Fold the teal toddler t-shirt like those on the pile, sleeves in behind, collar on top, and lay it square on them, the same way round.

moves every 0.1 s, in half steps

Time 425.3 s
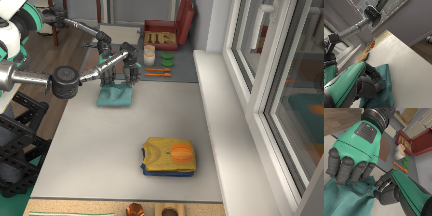C535 R473701582499599486507514599001t516541623i521557626m504557625r488551622l473553609e422654500 L443702582505595470482531594000t516457622i521442625m504443625r487447622l472445609e372659669

hold
R499506504 L499506502
R498512509 L498510507
R498514509 L498512509502500499500
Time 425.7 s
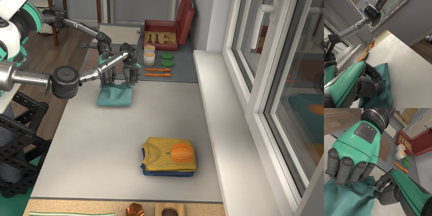C535 R473703583499599486507514599001t516541623i521557626m504557625r488551622l473553609e422654501 L443704583505595470482531594000t516457622i521442625m504443625r487447622l472445609e372659669

R500510506 L500508506504500499500
R500506506t500508497i499493497m500498499r500502500l499503500 L500506506506500500500t500495498i499507498m500502499r500498500l500498500e504492501
R498502509504500499500t499500500i500498499m500501500r500506500l500506500e501496502 L500502506509500502500t499503501i499502499m500499500r500494500l500494500
R499502511506500500500t499488501i500507499m500508500r500510500l500511500e502494499 L501500510511500503500t499513502i500493500m500492500r500489500l500491500
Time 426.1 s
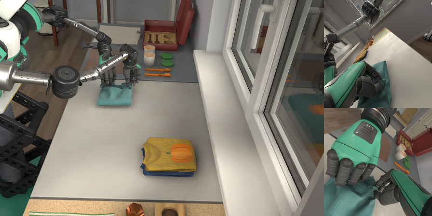C535 R473704585499599488507512599003t516540623i521558625m504558625r488555622l472557609e422655502 L443705585505597474482526595003t516460623i521443625m504442625r487444622l472442609e372658670

R500500515506500500500t499493502i500502500m500503501r500507500l500507500e501492502 L500500513514500504500t499509502i500497500m500497500r500494500l500494500
R498502521506500500500t499488501i500508500m500507500r500509500l500509500e500494508 L498502521516500504500t499513501i500492500m500493500r500491500l500493500
R498498530508500500500t500496500i500503500m500502500r500504500l500504500e499488511 L500498527516500504500t500504500i500498500m500498500r500497500
R499496532512502498500t500494500i500506500m500505500r500506500l500506500e500488508 L499496532518500503500t500505500i500495500m500495500r500495500l501494500
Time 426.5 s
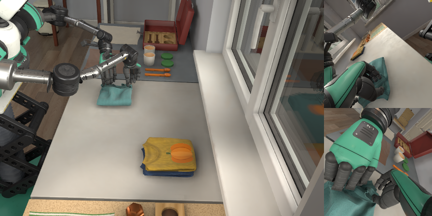C535 R473704590499600493507507599020t515529624i521564625m504564625r488564622l472566609e422653504 L443705589502599484482516597021t515471624i521436625m504435625r487435622l472433610e373656670

R498494530514502498500t500497500i500503500r500504500l500504500e502492506 L498494530518500503500
R497494520510500499500e501494502 L499494519
L500498506504500501500
hold
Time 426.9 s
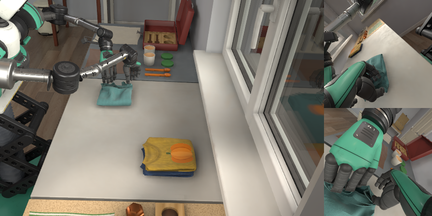C535 R473703593500600498507502600025t515527625i521567625m504567625r488568622l472570609e422651505 L443704593502600491482509598026t515473624i521433625m504433625r487433622l473431609e373655670

L500498500
hold
hold
hold
R501482498504498499500t500498500i500502500m500502500r500502500l500502500 L498480501504492501500t500502500i500499500m500499500r500498500l500498500
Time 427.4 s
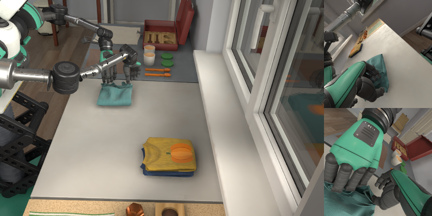C535 R473703593500600498507502600025t515527625i521567625m504567625r488568622l472570609e422651505 L443704593502600491482509598026t515473624i521433625m504432625r487433622l473431609e373655670

R503464495508498500500 L498460501509484503500t500503500i500497500m500497500r500497500l500497500
R502454493510498499500t500497500i500503500m500503500r500503500l500503500 L498450501513480502500t500503500
R502460491508498500500 L496456501511478503500t500503500i500497500r500497500l500498500
R503464489506496500500t500498500i500502500m500502500r500502500l500502500 L495462504507474502500m500498500l500498500
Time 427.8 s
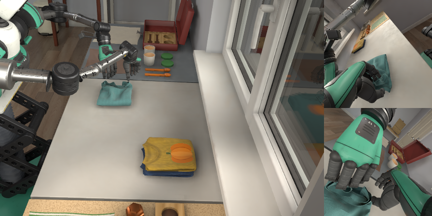C535 R473696592501600504506496600031t515524624i521570625m504570626r488571622l472573609e423650501 L442696594501600499470502595032t515476624i521430625m504430625r487429622l473428609e373652671

R506466484502496501500t500498500i500502500m500502500r500502500l500502500 L493464506502470501500t500502500i500498500r500498500l500497500
R506468477500494500500t500498500 L493468506501468502500
R507470469t500498500i500502500m500502500r500502500l500502500 L493468506500466500500t500502500i500498500m500498500r500498500l500498500
R509474460500496500500t500498500 L491472505500466500500
